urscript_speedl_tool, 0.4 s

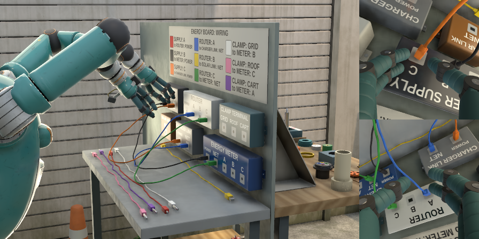R -100 301 1686, 63 74 23, -5 -26 96, 24, tips 0 -21 146, 12 20 147, -12 21 147. L -55 290 1889, 62 76 19, -56 26 78, 27, tips 0 20 145, 12 -20 147, -12 -28 148. Base. Camera 510, 0 19 98, 100 1 0

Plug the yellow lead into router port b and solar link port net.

speedl(in_tool([0.000, 0.000, 0.000, 0.00, 0.00, 0.00]), a=5) # right
rq_move(207) # right
set_thumb([0.000, 0.000, 0.000]) # right
set_index([0.000, 0.000, 0.000]) # right
set_middle([0.000, 0.000, 0.000]) # right
speedl(in_tool([0.008, 0.001, -0.081, 0.00, 0.00, 0.00]), a=5) # left
rq_move(205) # left
set_thumb([0.000, 0.003, 0.002]) # left
set_index([0.000, 0.000, 0.000]) # left
set_middle([0.000, 0.029, -0.002]) # left
set_base([0.000, 0.000, 0.000])
